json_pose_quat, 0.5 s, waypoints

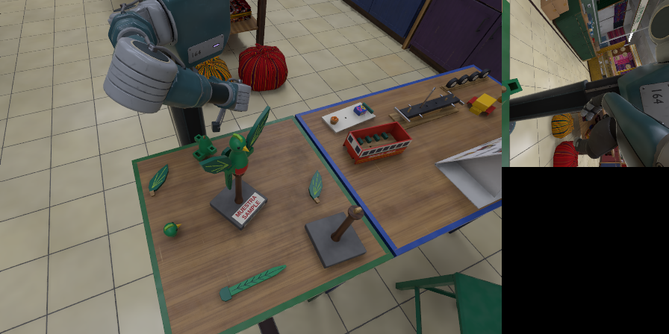R 156 -4 129, -41 44 -80, -89 -40 23, 41, tips 15 19 124, 24 75 125, 6 75 125, -10 40 66, -21 39 60. Base. Camera 776 -400 748, -42 40 -81, 66 75 3
{"arm": {"position": [0.156, -0.004, 0.129], "rotation": [0.068, -0.776, 0.544, 0.311], "gripper": 0.041, "thumb": [0.015, 0.019, 0.124], "index": [0.024, 0.075, 0.125], "middle": [0.006, 0.075, 0.125], "ring": [-0.010, 0.040, 0.066], "little": [-0.021, 0.039, 0.060]}, "base": [0.000, 0.000, 0.000]}

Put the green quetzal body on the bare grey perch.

{"arm": {"position": [0.175, -0.074, 0.119], "rotation": [0.051, -0.924, 0.208, 0.317], "gripper": 0.042, "thumb": [0.015, 0.018, 0.124], "little": [-0.021, 0.039, 0.059]}}
